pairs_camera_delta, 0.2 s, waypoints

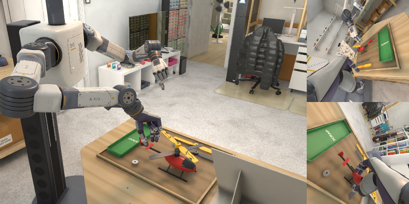R -12 148 1036, 23 97 10, 56 -21 80, 35, tips 15 21 124, 23 71 125, 6 72 126, -10 40 66, -21 39 60. L 45 -77 1349, 35 91 21, 5 -25 97, 16, tips 15 -25 124, 15 -69 125, 7 -43 73, -10 -41 65, -21 -39 59. Base. Camera 1521, 3 -91 -42

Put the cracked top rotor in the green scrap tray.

R: position x=+40 y=-21 z=-17 rotation rx=+3.9 ry=+10.7 rz=+2.9 grip=+1 thumb thumb_x=+0 thumb_y=+0 thumb_z=+0 index index_x=+0 index_y=+0 index_z=+0 middle middle_x=+0 middle_y=+0 middle_z=+0 ring ring_x=+0 ring_y=+0 ring_z=+0 little little_x=+0 little_y=+0 little_z=+0 | L: position x=+0 y=+0 z=+0 grip=+1 thumb thumb_x=+0 thumb_y=+1 thumb_z=+0 index index_x=+0 index_y=+0 index_z=+0 middle middle_x=+0 middle_y=+0 middle_z=+0 ring ring_x=+0 ring_y=+0 ring_z=-1 little little_x=+0 little_y=+0 little_z=+0 | base forward=+0 left=+0 turn_left=+0.0
